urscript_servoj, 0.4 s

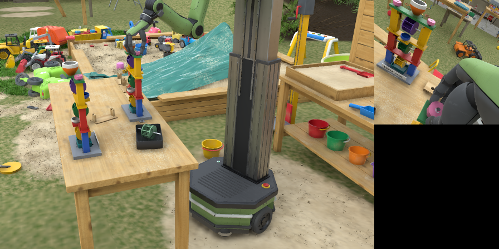R joints 9 4 115 -87 22, 517 -179 332, 4 15 -99, 95 -32 -1, 20, tips 14 29 124, 21 63 125, 3 65 124, -13 62 122. Torso joints 894. Base. Camera 1551 1248 776, -62 -66 -42, -73 68 1
servoj([0.1605, 0.0780, 2.0072, -1.5160, 0.3914])
rq_move(201)
set_thumb([0.014, 0.029, 0.124])
set_index([0.021, 0.063, 0.125])
set_middle([0.003, 0.065, 0.124])
set_ring([-0.013, 0.062, 0.122])
set_torso([0.894])
set_base([0.000, 0.000, 0.0000])

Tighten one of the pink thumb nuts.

servoj([0.1609, 0.0810, 2.0067, -1.5178, 0.4008])
rq_move(190)
set_thumb([0.014, 0.026, 0.124])
set_index([0.021, 0.066, 0.125])
set_middle([0.003, 0.067, 0.124])
set_ring([-0.013, 0.065, 0.122])
set_base([0.000, 0.000, 0.0006])
